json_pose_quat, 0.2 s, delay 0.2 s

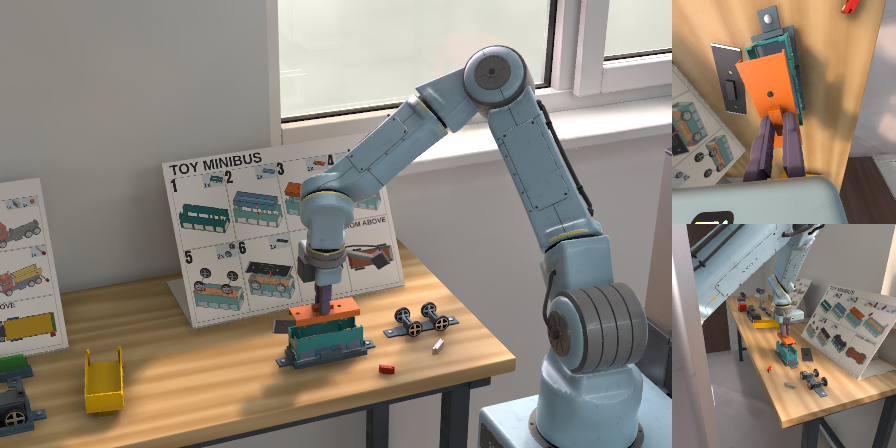R 331 -386 103, 1 -8 -100, 1 100 -8, 10. Camera 876 1131 1016, -32 -85 -43, -94 35 0
{"arm": {"position": [0.331, -0.386, 0.103], "rotation": [0.005, 0.002, 0.999, -0.041], "gripper": 0.010}}

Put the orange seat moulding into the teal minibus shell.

{"arm": {"position": [0.330, -0.386, 0.096], "rotation": [0.002, -0.002, 0.999, -0.043], "gripper": 0.000}}
